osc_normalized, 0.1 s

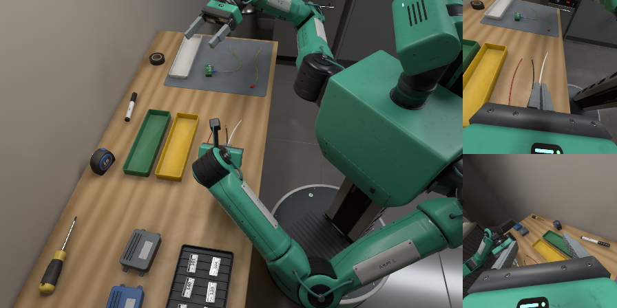R 306 -496 306, 92 22 -31, 17 -97 -19, 95. L 380 -269 96, -57 -53 -63, -68 73 0, 2. Camera 704 202 830, -35 -49 -80, -81 58 0

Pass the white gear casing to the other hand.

[0.004, 0.059, -0.084, -0.053, 0.044, 0.076, -0.65, 0.064, -0.066, 0.042, -0.002, -0.004, 0.032, 1.00]
